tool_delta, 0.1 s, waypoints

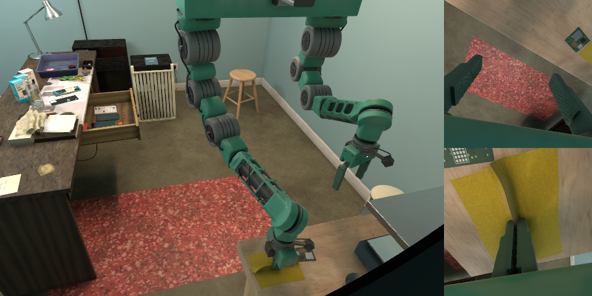R 210 843 512, 0 100 -1, 23 -1 -97, 2. L 443 628 700, 0 100 0, -86 0 -51, 104. Base. Camera 1058, 3 60 80, 100 -5 0

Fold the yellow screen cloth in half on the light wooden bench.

R498497506502500499498 L499500500 B500500500
